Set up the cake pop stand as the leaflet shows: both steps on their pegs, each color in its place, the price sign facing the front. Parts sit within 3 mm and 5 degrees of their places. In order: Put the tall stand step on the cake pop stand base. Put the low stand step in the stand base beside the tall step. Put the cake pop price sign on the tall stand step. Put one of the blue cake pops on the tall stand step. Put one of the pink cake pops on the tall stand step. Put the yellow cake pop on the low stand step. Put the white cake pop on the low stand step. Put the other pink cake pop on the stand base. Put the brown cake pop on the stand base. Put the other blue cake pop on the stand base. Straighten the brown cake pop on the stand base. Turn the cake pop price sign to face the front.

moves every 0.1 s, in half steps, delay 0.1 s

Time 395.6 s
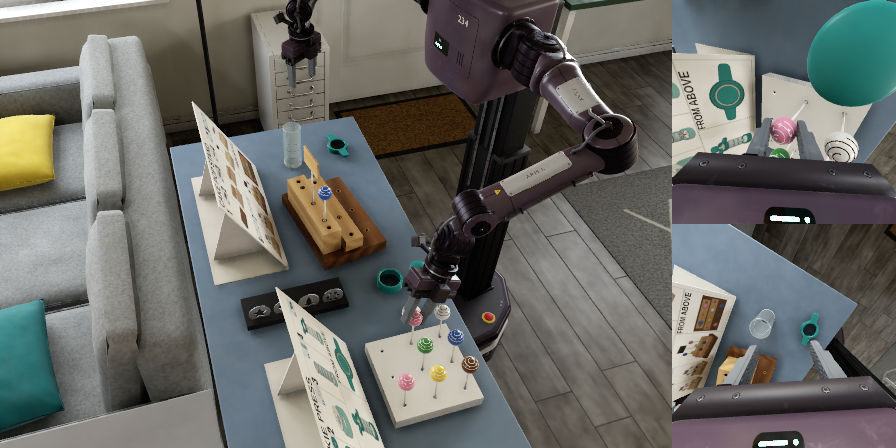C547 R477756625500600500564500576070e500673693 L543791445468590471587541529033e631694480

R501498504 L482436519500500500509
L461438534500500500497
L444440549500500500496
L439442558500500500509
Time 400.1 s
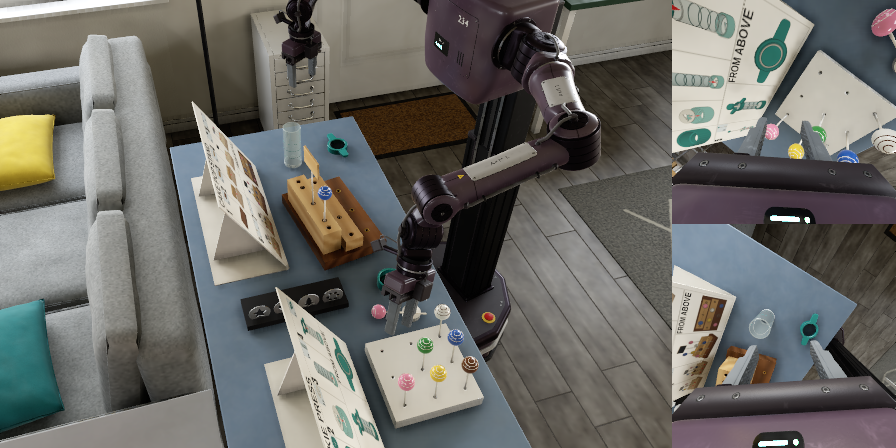C547 R477755625500600500564500577070e500673694 L533777428485590459567540563046e611691478

L520506440497490500500e467506499
L514504464499492498500
L507500483
L503498497498500501500
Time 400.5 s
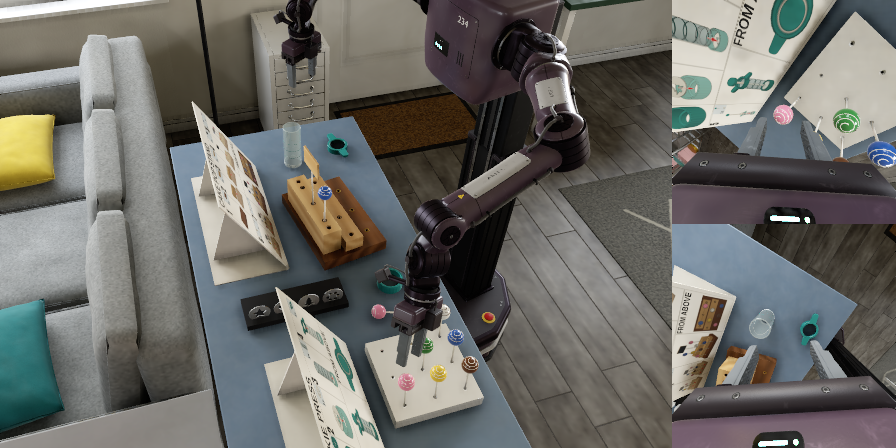C547 R477756625500600500564500577070e500673694 L537780413489590458562540568046e606692478

hold
hold
hold
hold
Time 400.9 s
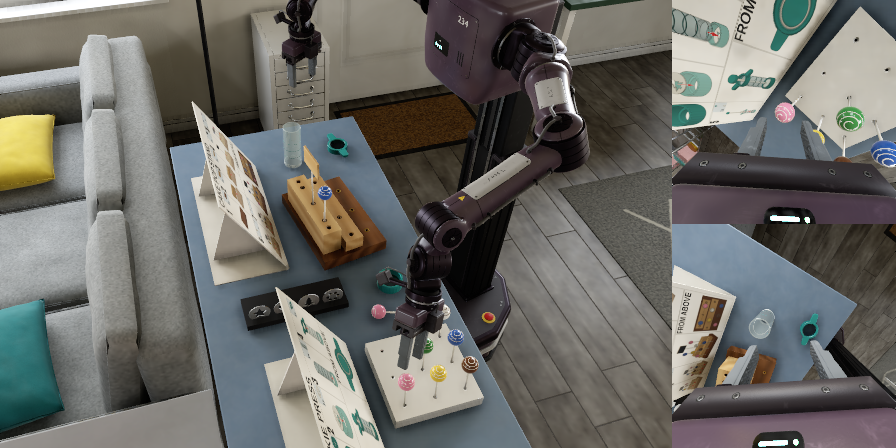C547 R477755625500600500564500577070e500673694 L537780413489590457562540568046e606692478

L500498503
L498498504
hold
hold
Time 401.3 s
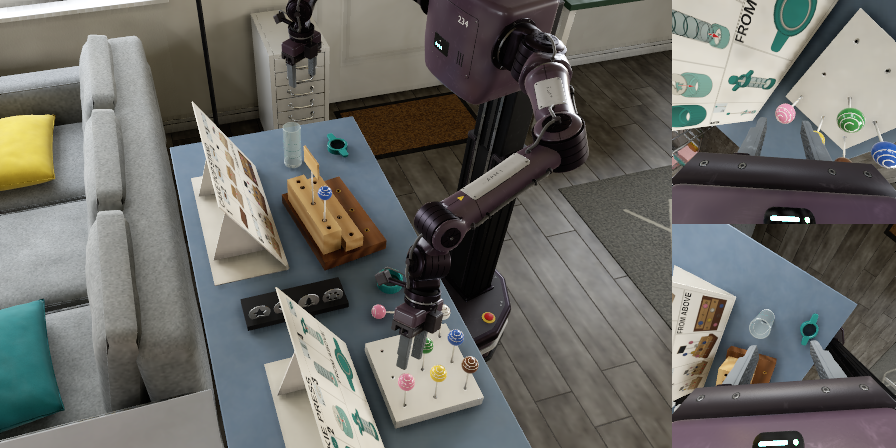C547 R477756625500600500564500577070e500673694 L537780413489590457562540568046e606692478

L503504500
L505514496
L504528489
L501538483500498500500
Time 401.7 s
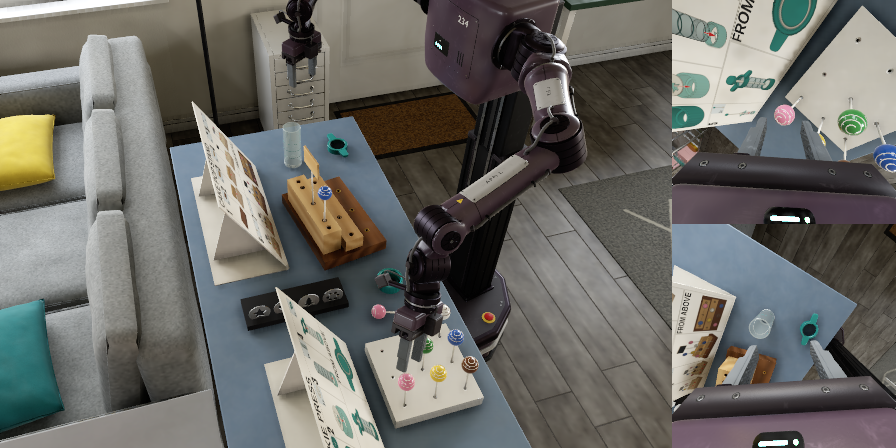C547 R477755625500600500564500577070e500673694 L537783412489590457562540568046e605693478

L498542483
L497538484
L498528489
L499516493
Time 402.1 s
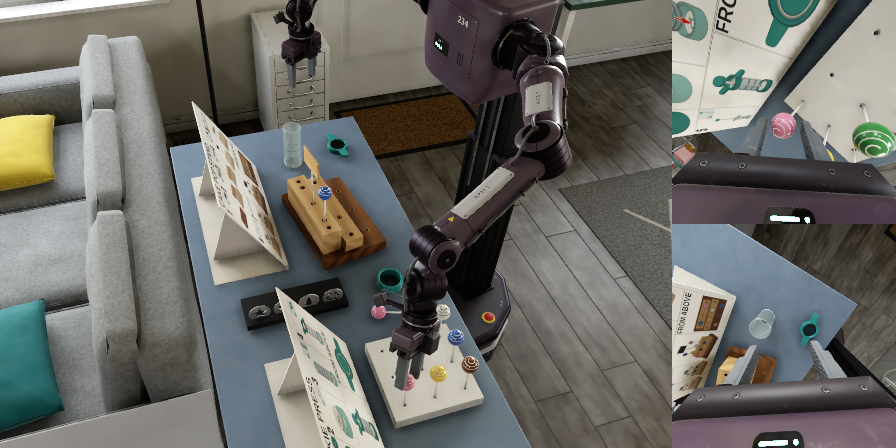C547 R477756625500600500564500577070e500673694 L536792408489590457561540568046e599698479

L502506499
hold
hold
L501496502498500501497
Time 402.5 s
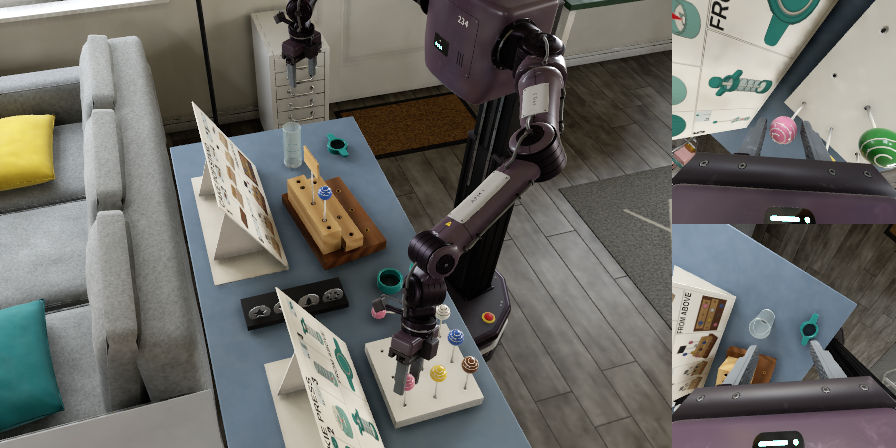C547 R477755625500600500564500577070e500673694 L536794407489590457561540568046e597699480

L501498502500500500496
hold
hold
hold
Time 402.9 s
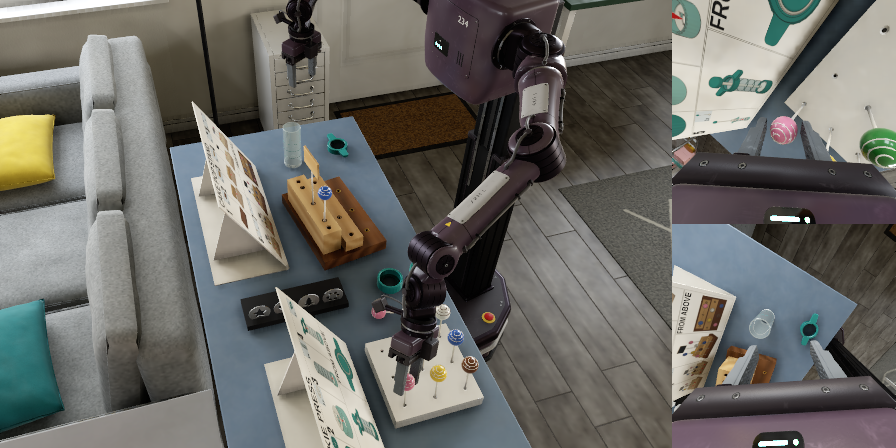C547 R477755625500600500564500577070e500673694 L536794407489590457561540568043e597700480

L503496503498500501497
L503496503
L503496503500500500497
hold
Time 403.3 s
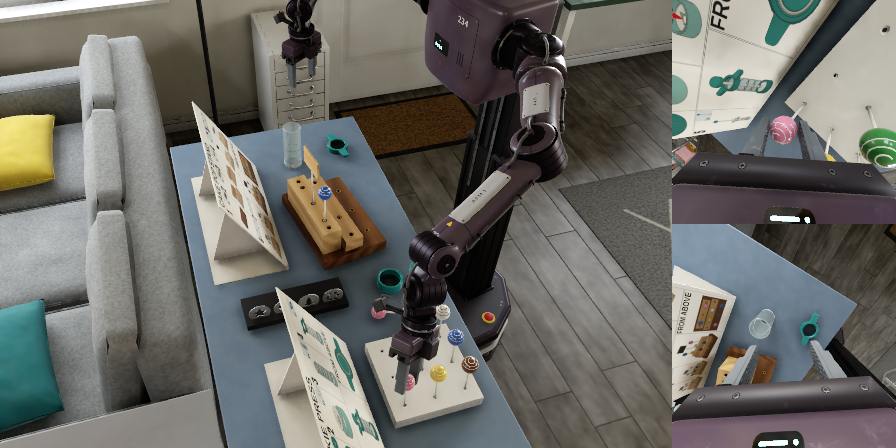C547 R477755625500600500564500577070e500673694 L536794407489589457561541568036e598699480

L500498503500500500497
hold
hold
L503498503
hold
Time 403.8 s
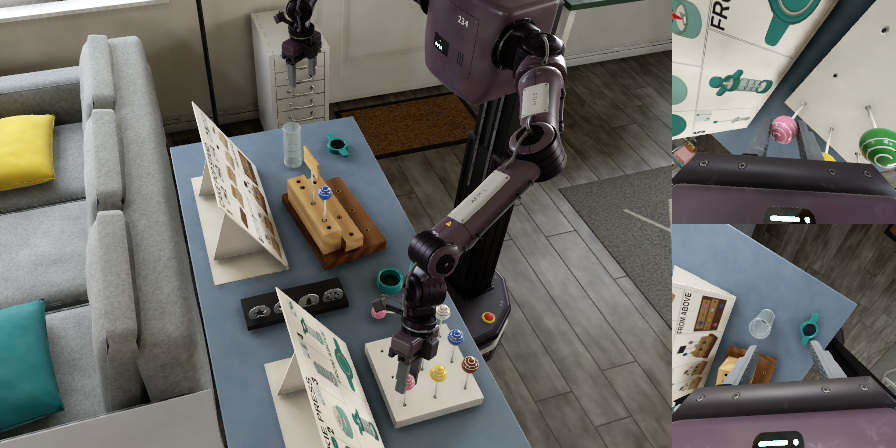C547 R477755625500600500564500577070e500673694 L536794407489590457561540568033e597699480

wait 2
L501498502500500500497
L503496503500500500496
L503496503500500500509
L503496503500500500497
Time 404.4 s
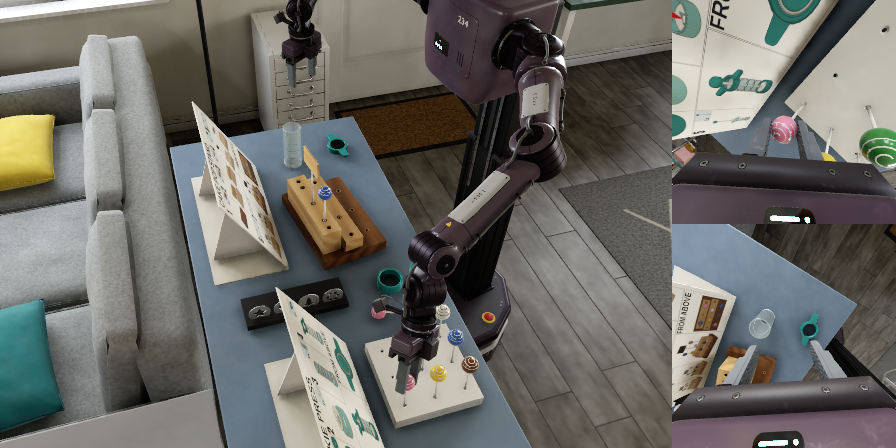C547 R477756625500600500564500577070e500673694 L536794407489590457561540568032e597699480

hold
hold
hold
L501498502
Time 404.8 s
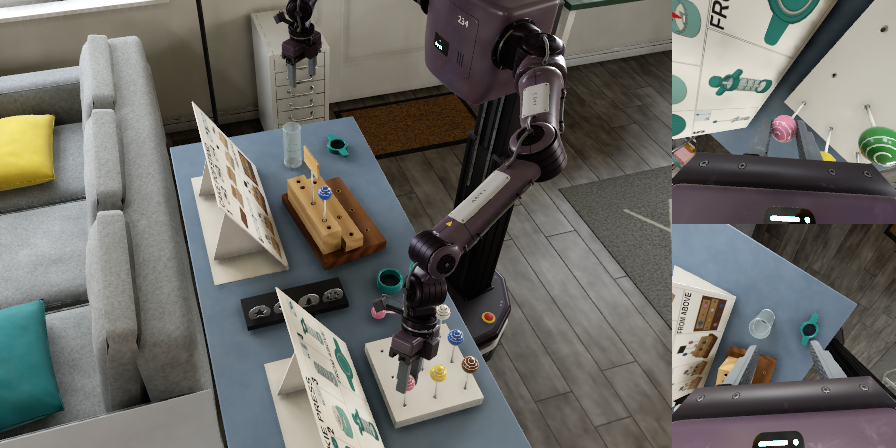C547 R477755625500600500564500577070e500673694 L536793407489590457561540568031e597699480

hold
hold
hold
L504488502501500504500
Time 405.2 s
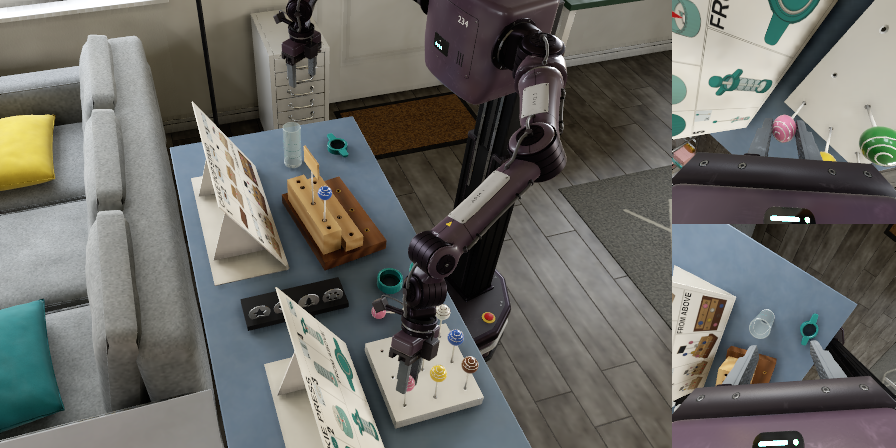C547 R477755625500600500564500577070e500673694 L536794407489590457561540568030e597699480

L508476501504500507500
L507456502
L501444513
L493452546500504500500
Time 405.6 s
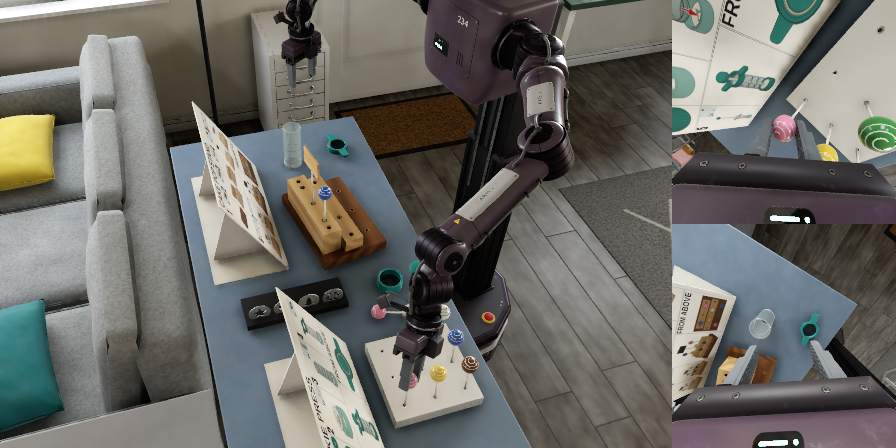C547 R477755625500600500564500577070e500673694 L537789406486590459560541569030e601697479

L483470581500508500500e530476498
L478478599500510500500
L476480606500510500500
L477482608500510500500
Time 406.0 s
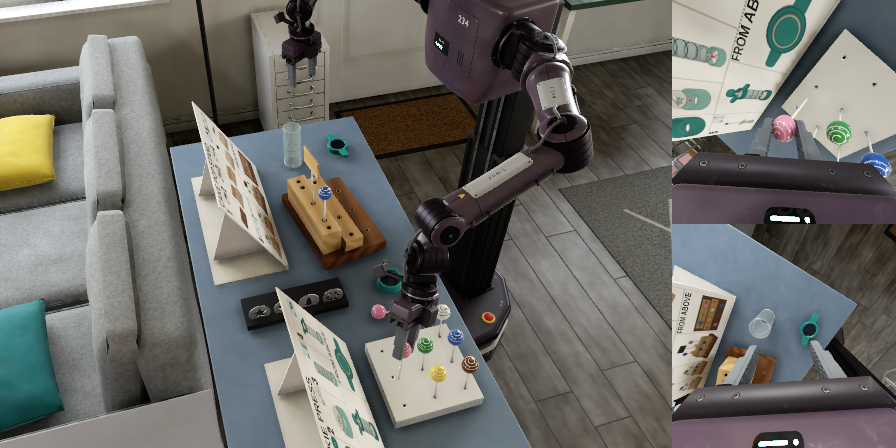C547 R477755625500600500564500577070e500673694 L533781421484590460563541566030e609692478

L476484606500510500500
L476484606502510499500e490492501
L476484606502510499500e483488502
L476482606500510500500e477490501
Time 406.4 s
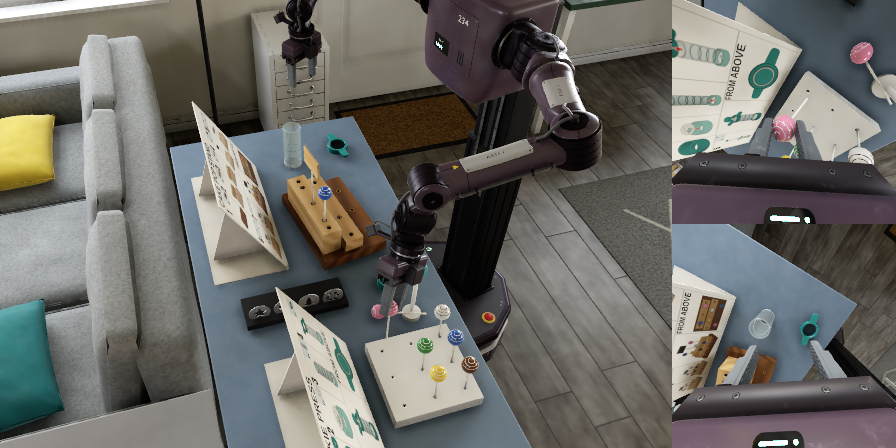C547 R477756625500600500564500577070e500673694 L528777444481590461568541561030e612690478

L477482605500510500500e469492501
L477482605502510499500e460490503
L476484606502510499500e451490505
L477484605500510500500e446488508
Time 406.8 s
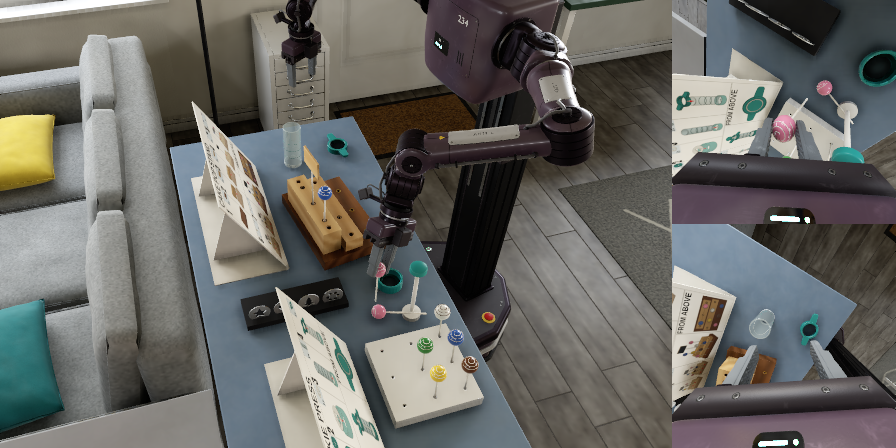C547 R477755625500600500564500577070e500673694 L523774468478590463573541555030e607688478

L477482605500510500500
L476482606502510499500e432478517
L476484606502510499500e425456526
L477482605500510500500e420450536
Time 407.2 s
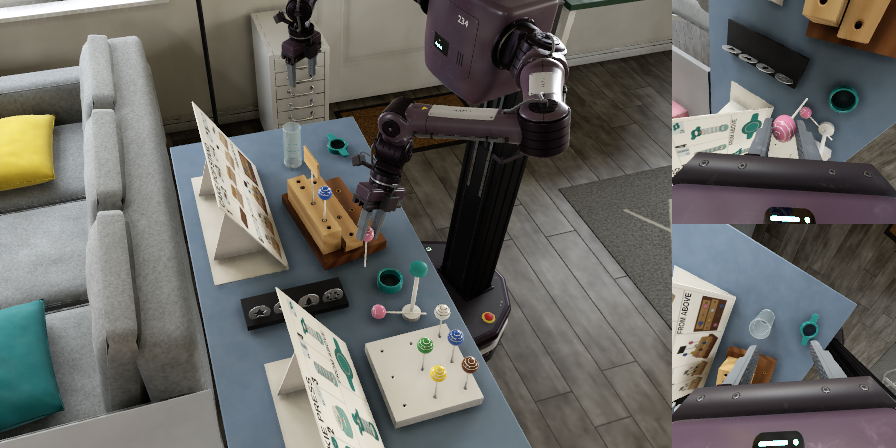C547 R477756625500600500564500577070e500673694 L517770491475590464577541550030e595684481

L477482605500510500500e419450544
L479482606502510499500e420448554
L477482605500510500500e422454560
L476484603500510500500e425460569
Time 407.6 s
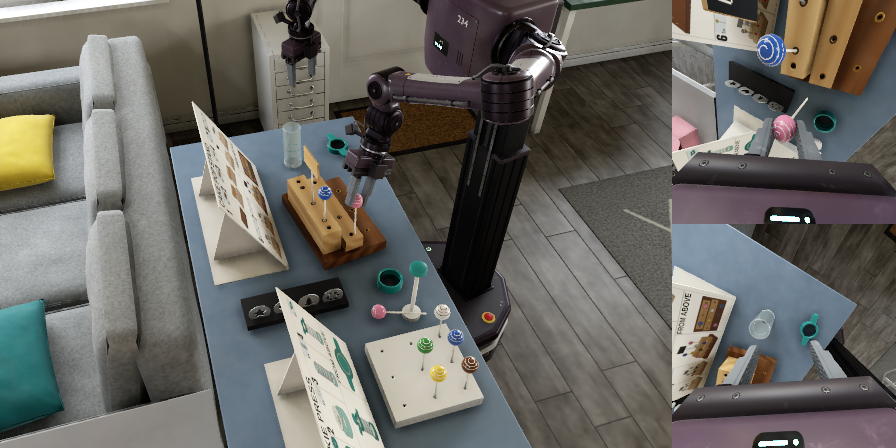C547 R477756625500600500564500577070e500673694 L511766514473590466580540544030e577673491

L472488602503508500500e428464576
L465492600e431480576
L458496598500504500500e432482589
L454500593e437490592
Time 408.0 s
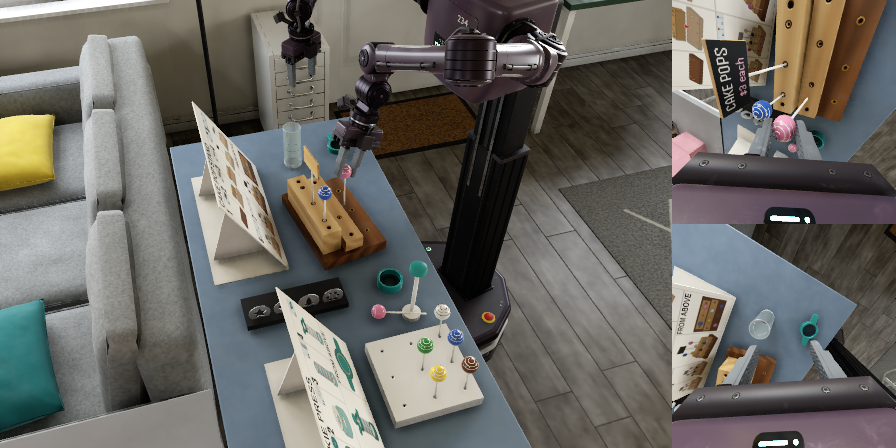C547 R477756625500600500564500577070e500673694 L504764537471590468583540539030e561665507

L451500593e445506586
L449502590501502502500e452518582
L444500576501504502500
L439494524500510500500
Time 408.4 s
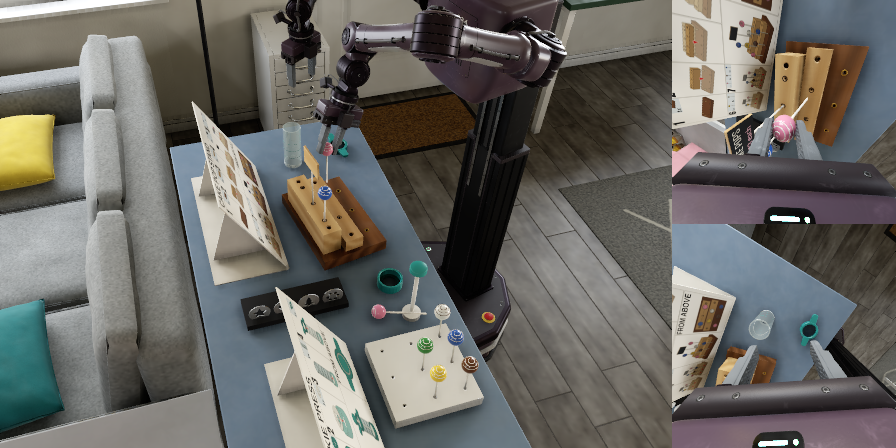C547 R477756625500600500564500576070e500673694 L493765558471590468583540538030e549665527

L439490473498514501500
L456492456500512503500
L477494464
L491496481
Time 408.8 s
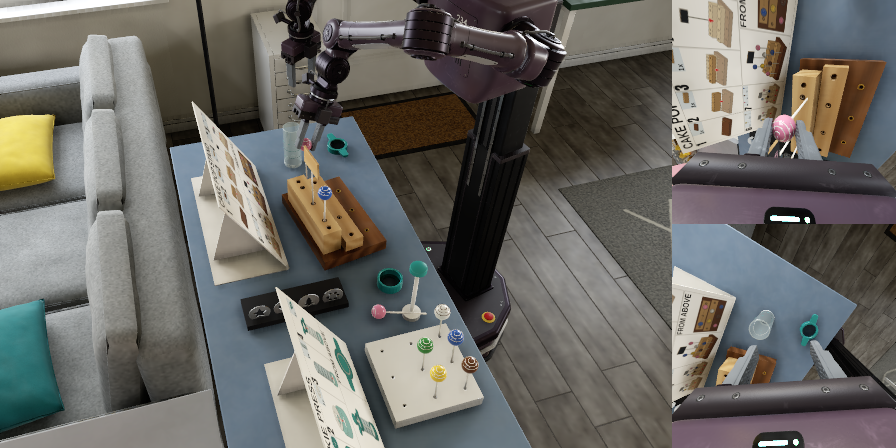C547 R477756625500600500564500576070e500673693 L480763558468590470586541531030e547667530

L500498497500502500500
hold
hold
hold
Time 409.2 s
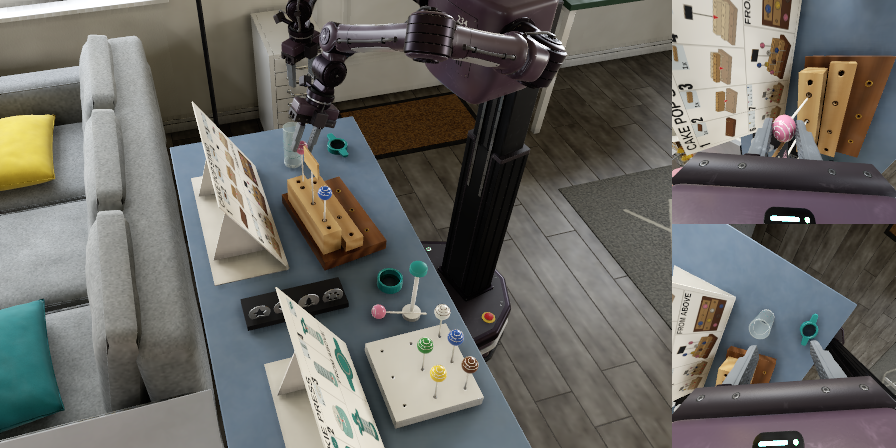C547 R477756625500600500564500577070e500673694 L478763556468590471586540530030e547667529

hold
L505498496
L505498493
hold
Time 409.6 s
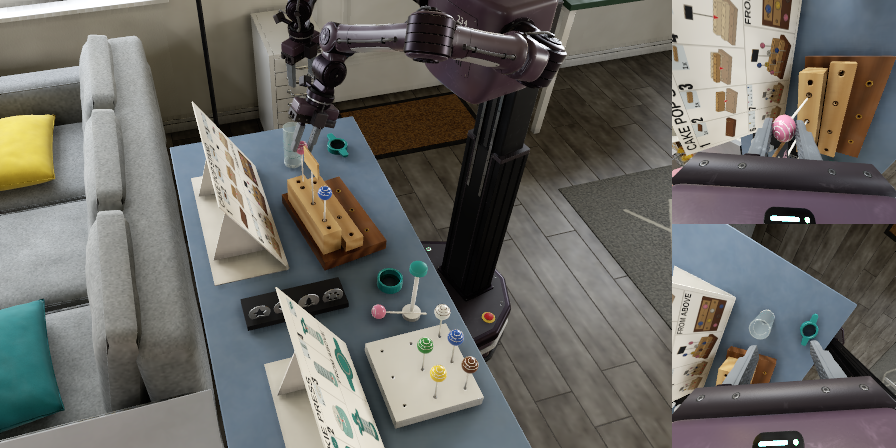C547 R477756625500600500564500577070e500673694 L478763555468590471586540530030e547667529

hold
L504500499
hold
hold
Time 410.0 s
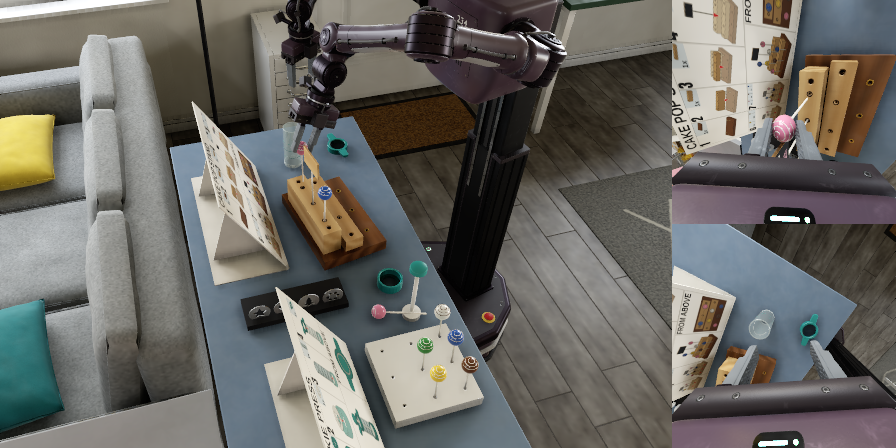C547 R477756625500600500564500577070e500673694 L478763555468590471586541530030e547667528

L503506500
L501516502501500502500
L501522502
L503526500e491514508
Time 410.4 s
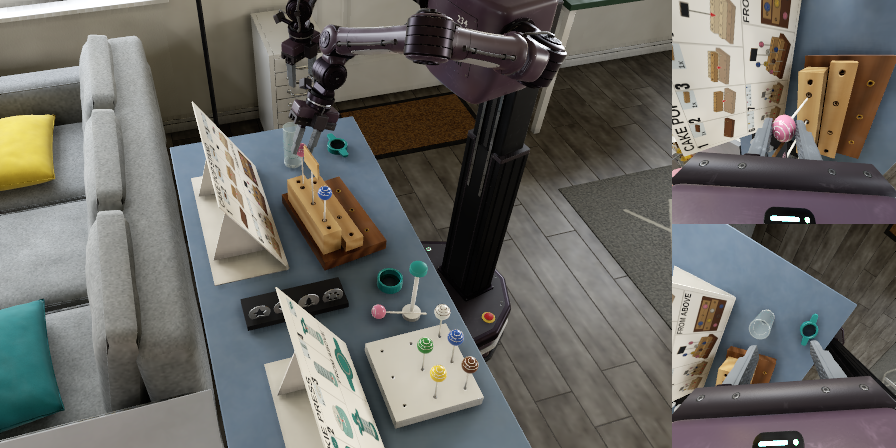C547 R477756625500600500564500577070e500673694 L478765555467590471586541530030e547668528

L502528499e491514511
L499526498
L500524500
L501520502
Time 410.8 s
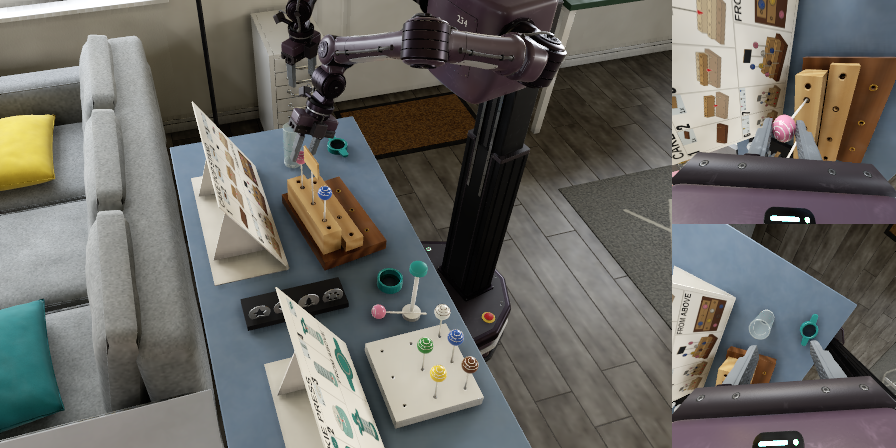C547 R477756625500600500564500577070e500673694 L478772555467590471586541530030e545671529

L503510500
hold
hold
hold
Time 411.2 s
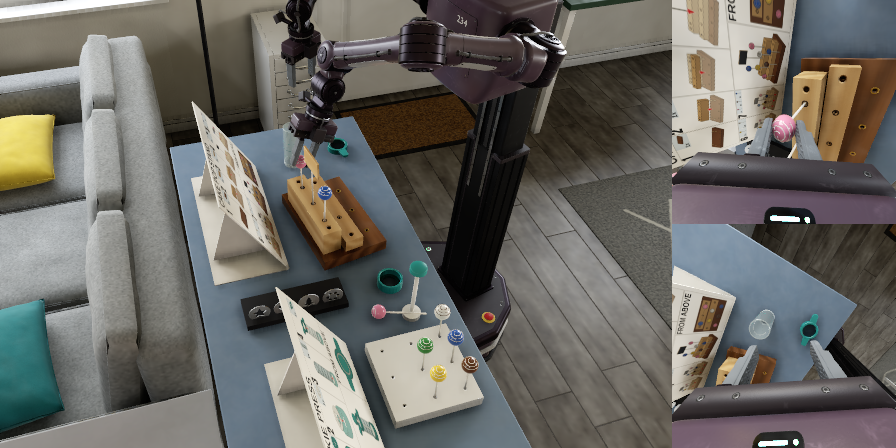C547 R477756625500600500564500577070e500673694 L477774555467590471586541530030e545673530

hold
L503498500
L503498503
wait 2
L504498499500500500516
hold
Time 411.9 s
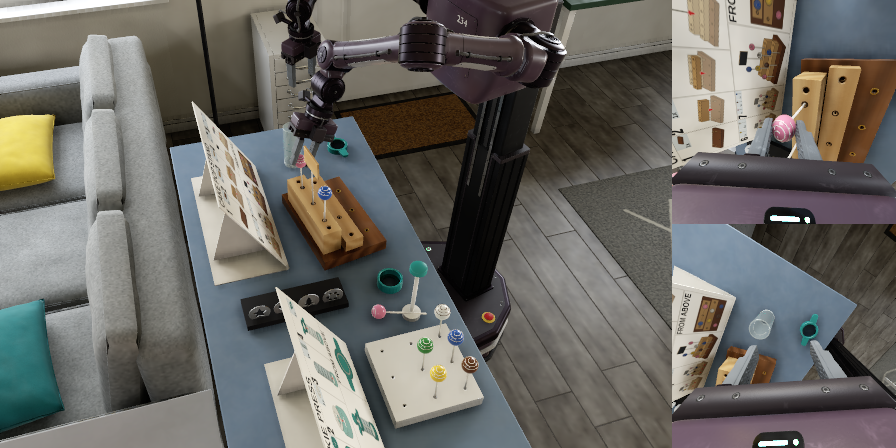C547 R477756625500600500564500577070e500673694 L477774556467590471586541530030e544673530

hold
hold
hold
hold
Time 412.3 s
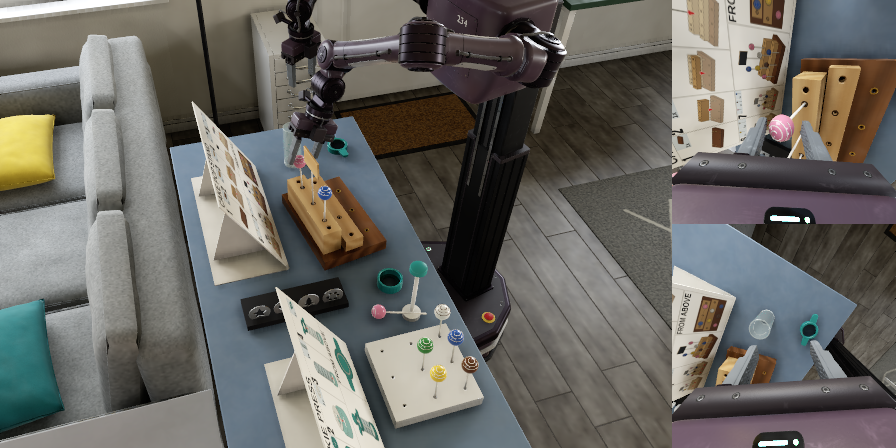C547 R477756625500600500564500577070e500673694 L478774556467590471586541530046e544673530

hold
L502500499500500500497
hold
hold
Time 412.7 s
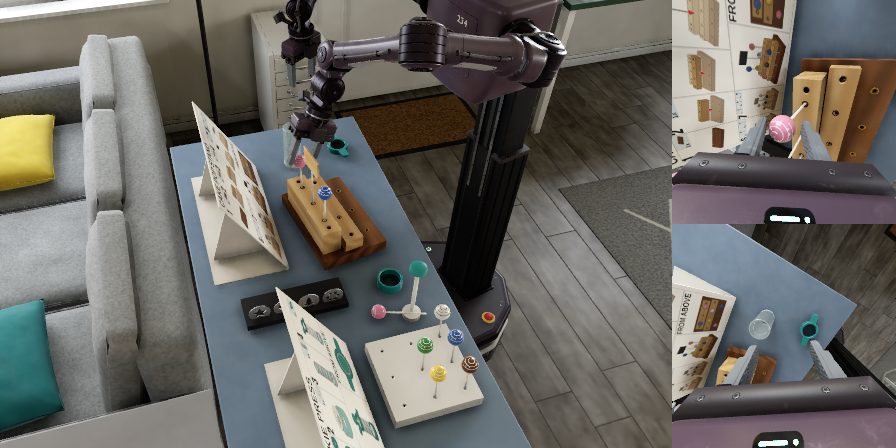C547 R477756625500600500564500577070e500673694 L477774555468590471586541530046e544673530

hold
hold
L504498499500500500497
hold
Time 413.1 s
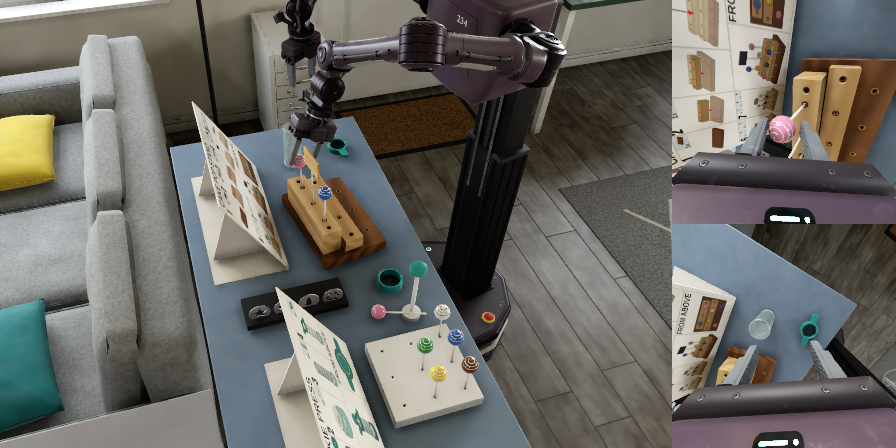C547 R477756625500600500564500577070e500673694 L477775556468590471586541530040e544673530

L504498499501500502497
hold
L503498500500500500497
hold
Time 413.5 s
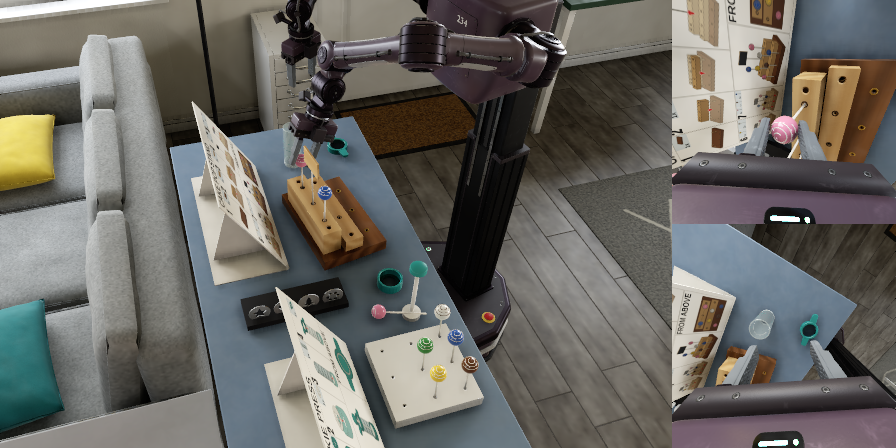C547 R477756625500600500564500577070e500673694 L477774556467590472586541530034e545673530

L503498500500500500497
hold
hold
hold
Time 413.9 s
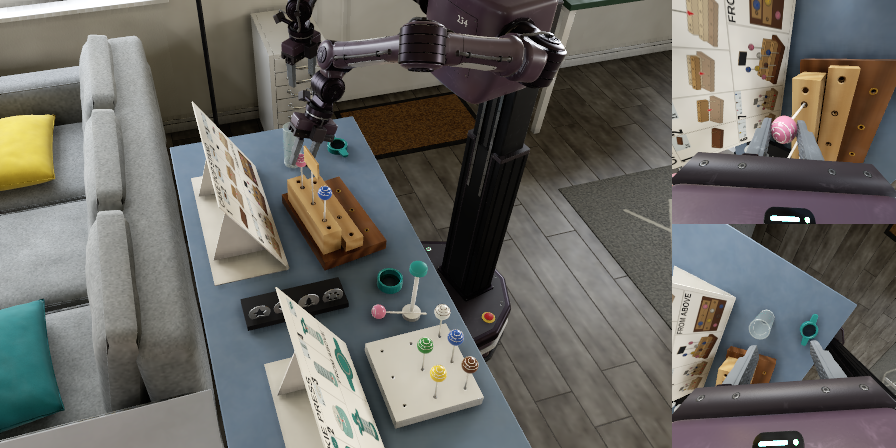C547 R477756625500600500564500577070e500673694 L477774556468590472586540530033e544673530

hold
L503494497503500503500
L503492495504500505500
L503496495504500505500
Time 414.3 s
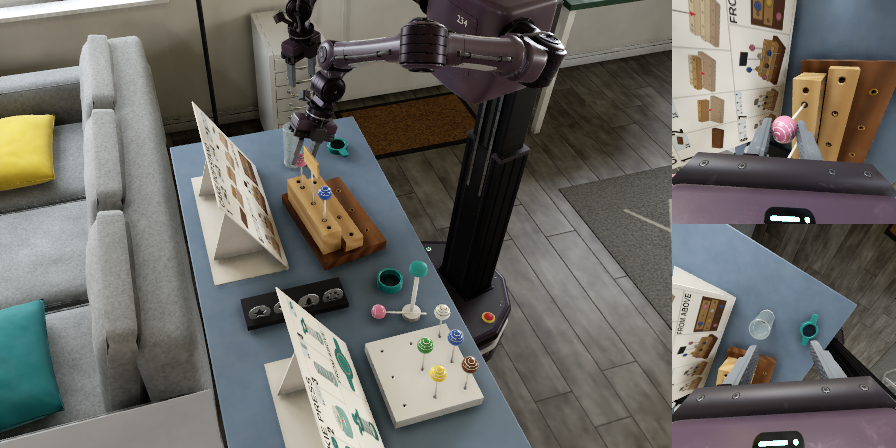C547 R477756625500600500564500577070e500673694 L477774556467590473586541531032e545673529

L503504497
hold
L503502500500500500497
L503500500500500500496
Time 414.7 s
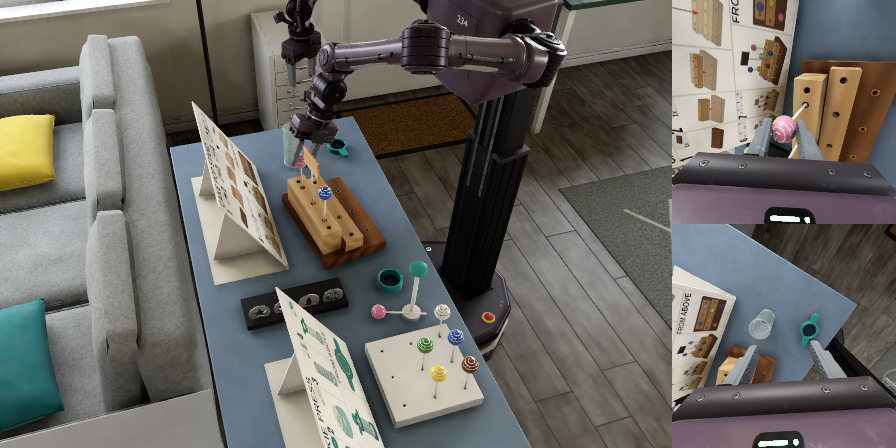C547 R477756625500600500564500577070e500673694 L477774555465590474585542531032e545673527

L504498499500500500509
hold
hold
L502498499500500500497
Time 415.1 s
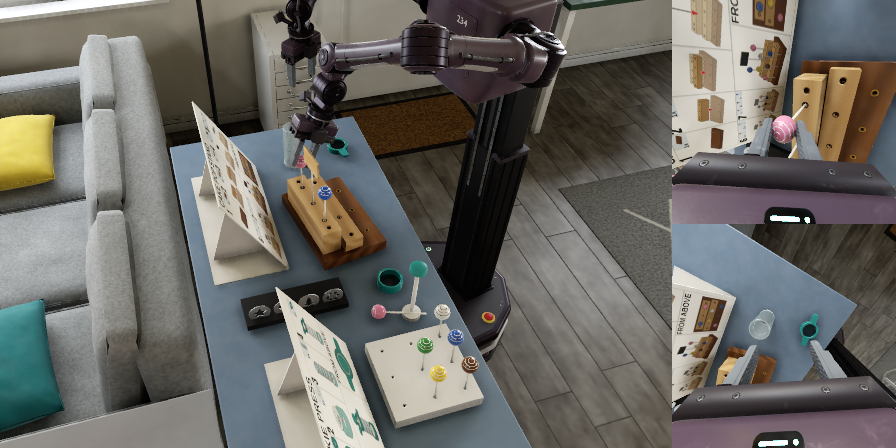C547 R477756625500600500564500576070e500673694 L477775555466590474586541531030e545673527

L502498499
hold
L504498499500500500496
L504498499500500503509
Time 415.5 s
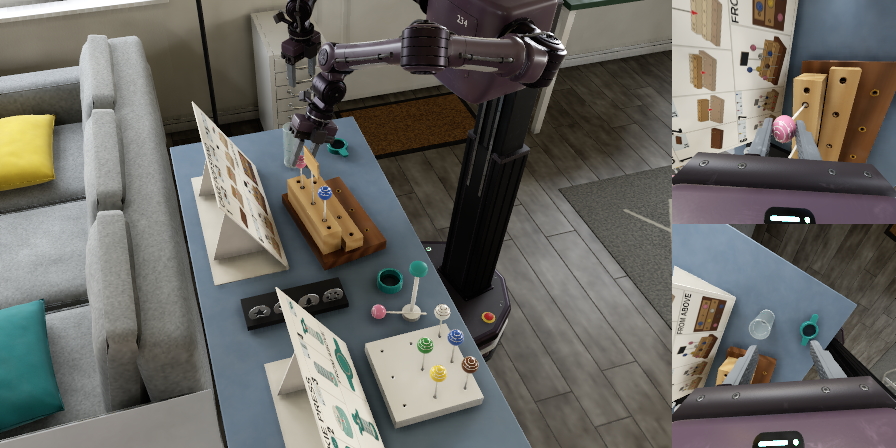C547 R477756625500600500564500577070e500673694 L477775555466590474586541531029e545673528

hold
L502498499500500500497
hold
hold
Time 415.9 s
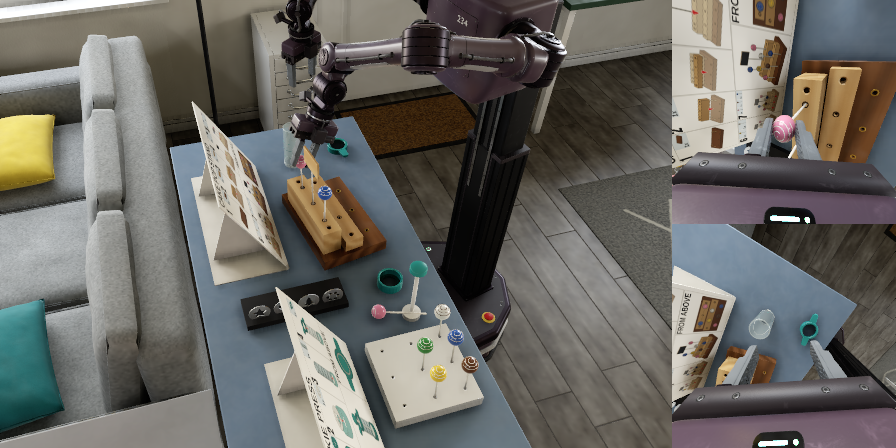C547 R477756625500600500564500577070e500673694 L477774555466590474586541531029e545673527

L504500499500500500517
hold
hold
L502498499
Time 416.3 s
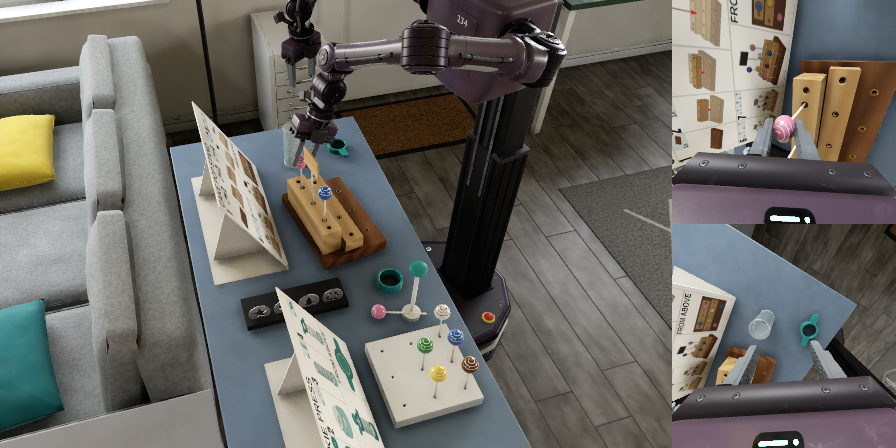C547 R477756625500600500564500577070e500673694 L478775555466590474586541531028e545673527

hold
hold
hold
hold
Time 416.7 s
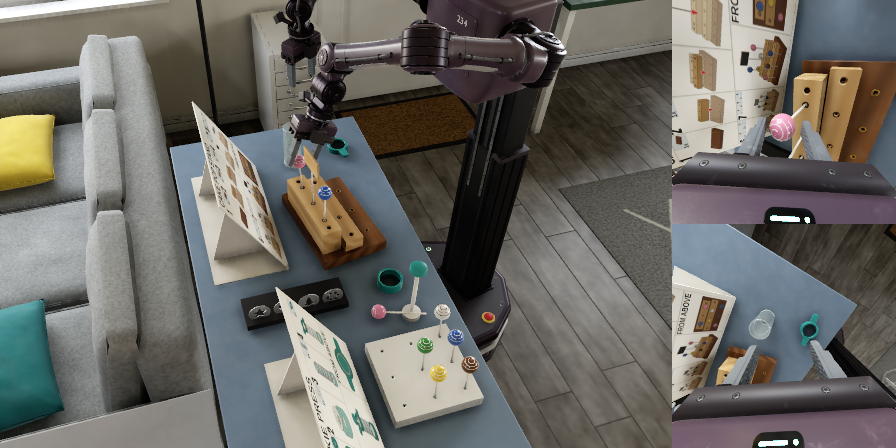C547 R477756625500600500564500577070e500673694 L477775555466590474586541531046e545673527

hold
L504498499500500503497
L504498499500500503496
L504498499500500500500
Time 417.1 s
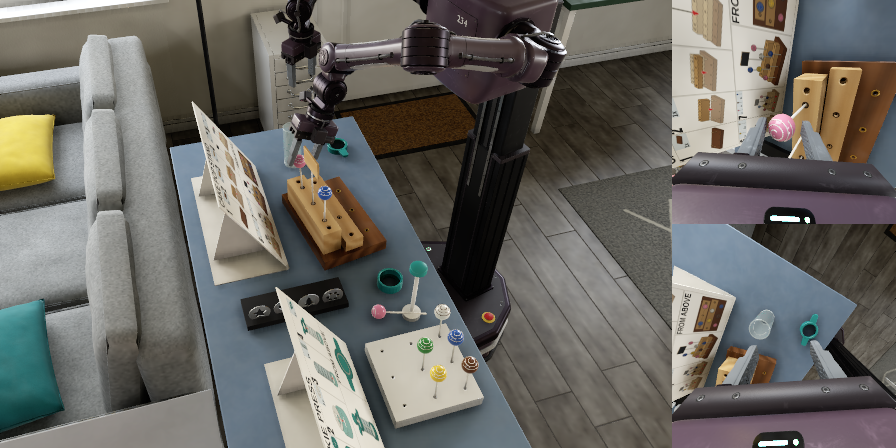C547 R477756625500600500564500577070e500673694 L477775555465590474585542531046e545673527

L502498499500500500497
hold
L503500500500500500497
hold
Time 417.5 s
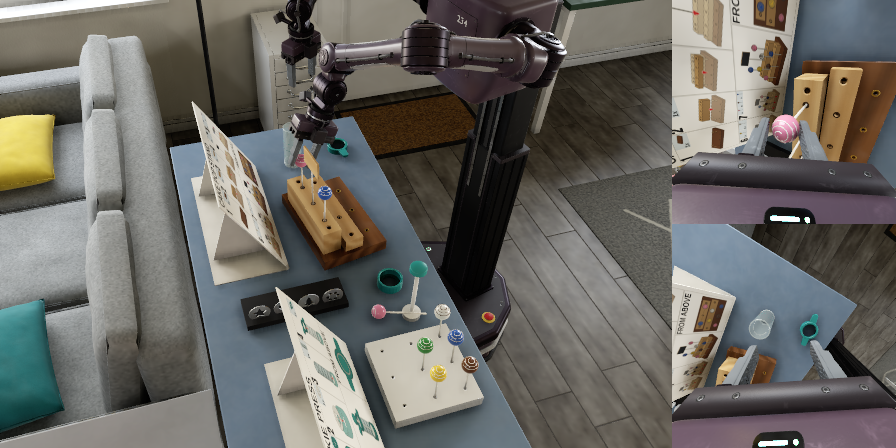C547 R477756625500600500564500577070e500673694 L477775555465590474585542531036e545673527

L504498499500500500497
hold
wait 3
L506498498
L509498498500500500497
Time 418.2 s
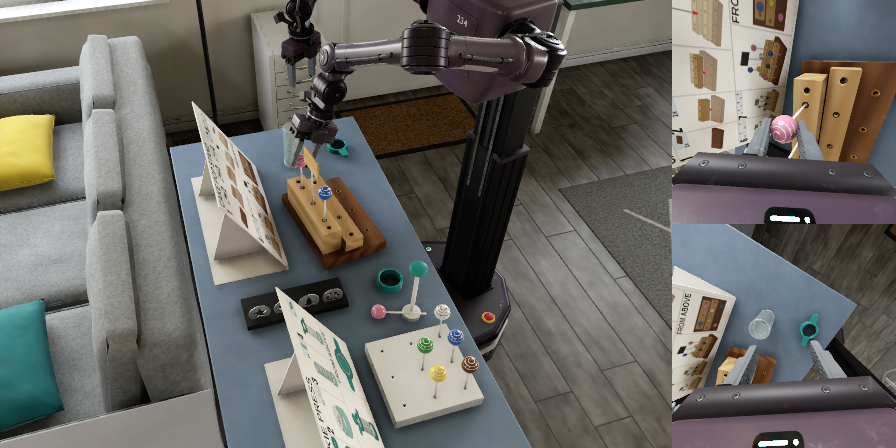C547 R477756625500600500564500577070e500673694 L477775555465590474585542531034e545673527

L510498496500500500496
L510498496500500500509
hold
L504498499500500500497
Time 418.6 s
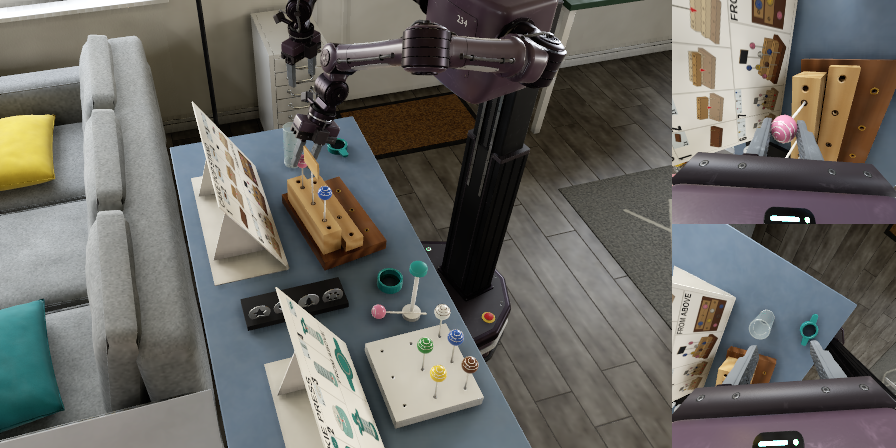C547 R477756625500600500564500577070e500673694 L479775554465590474585542531032e546673526

hold
hold
hold
hold
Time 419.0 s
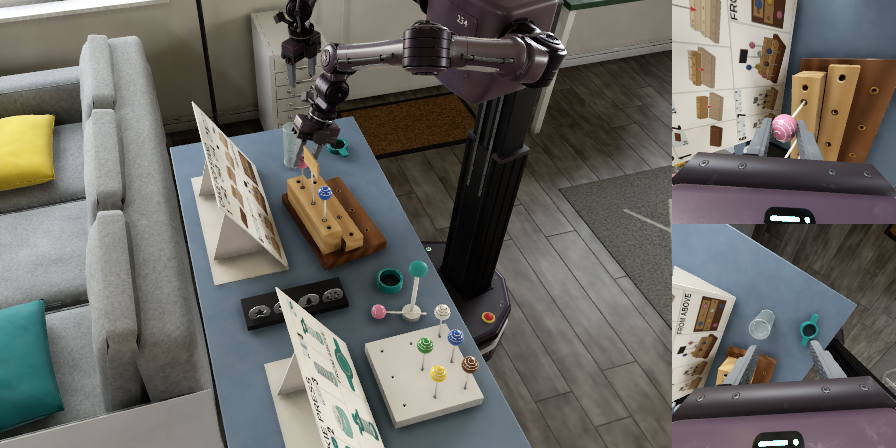C547 R477756625500600500564500577070e500673694 L479774554465590474585542531032e546673526

L503498500500500500496
L503498500500500500509
L502498499501500502497
L502500499500500503496
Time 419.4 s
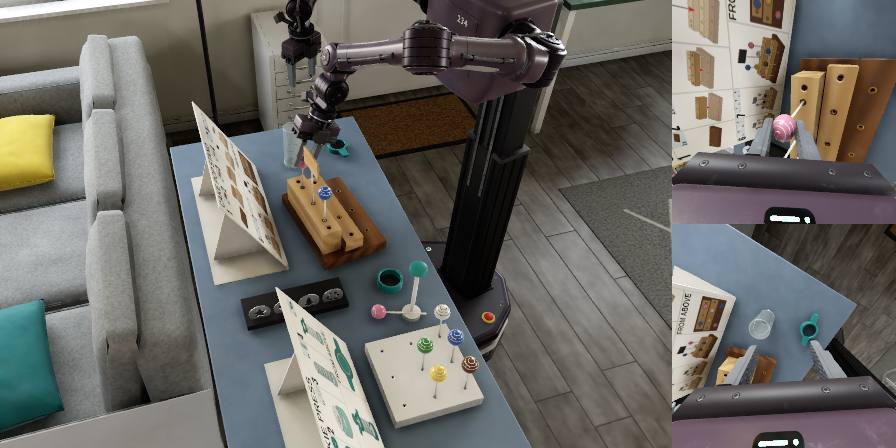C547 R477756625500600500564500577070e500673694 L479774555466590474586541531029e546673526

L504500499498500501509
L504498499
L502498499500500500497
L502498499501500502496
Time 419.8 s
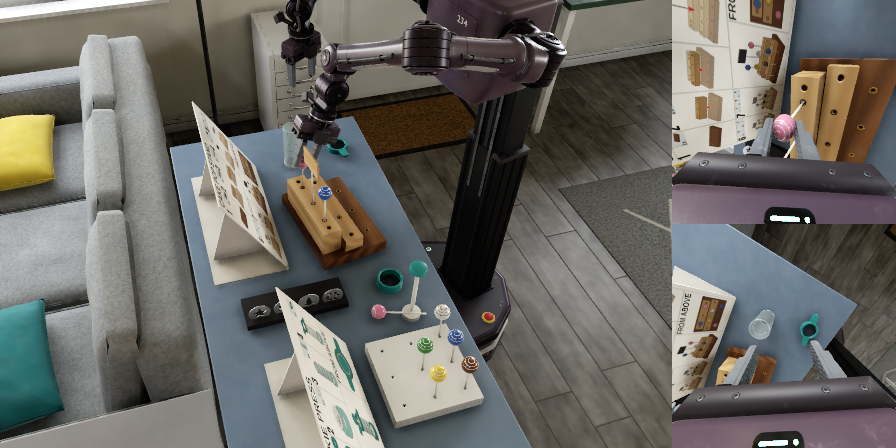C547 R477756625500600500564500577070e500673694 L479775555466590474586541531028e546673526

L504498499501500502509
L504498499500500500509
L503498500500500500519
L503498500
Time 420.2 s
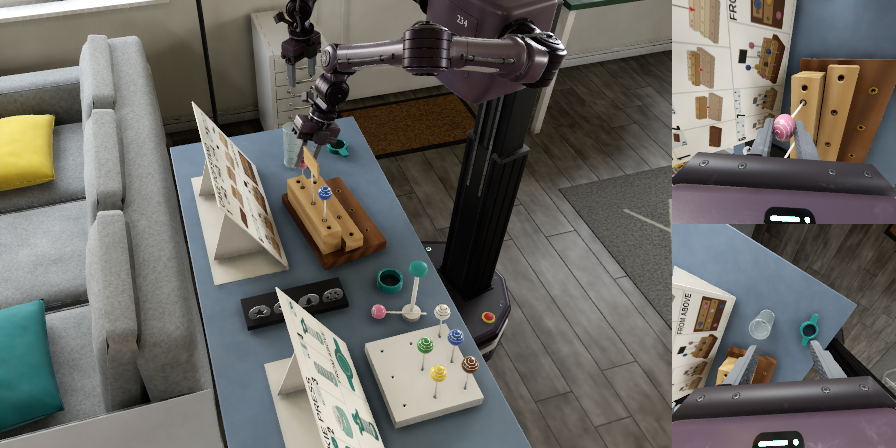C547 R477756625500600500564500577070e500673694 L479775554466590474585542531027e546673526

hold
hold
hold
hold
